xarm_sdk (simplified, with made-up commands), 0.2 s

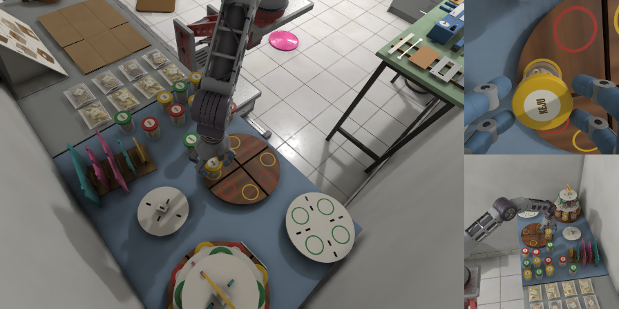R 646 -625 873, 1 0 -100, 23 97 0, 55, tips 19 -35 146, 18 36 147, -18 35 146, -18 -35 146. Base. Camera 914 -846 1543, -33 37 -87, 67 74 7
arm.set_servo_cartesian([646.3, -625.1, 873.3, -179.9, 0.5, 166.6])
arm.set_gripper_position(368)
arm.move_thumb(18.9, -35.0, 146.2)
arm.move_index(18.4, 35.6, 146.5)
arm.move_middle(-18.4, 35.3, 146.3)
arm.move_ring(-18.4, -34.9, 146.4)
base.move(0.0, 0.0, 0.0)

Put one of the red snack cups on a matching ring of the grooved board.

arm.set_servo_cartesian([645.6, -624.4, 887.3, -179.8, 0.5, 166.6])
arm.set_gripper_position(370)
arm.move_thumb(18.9, -35.4, 146.2)
arm.move_index(18.4, 35.4, 146.5)
arm.move_middle(-18.4, 35.2, 146.3)
arm.move_ring(-18.4, -35.8, 146.5)
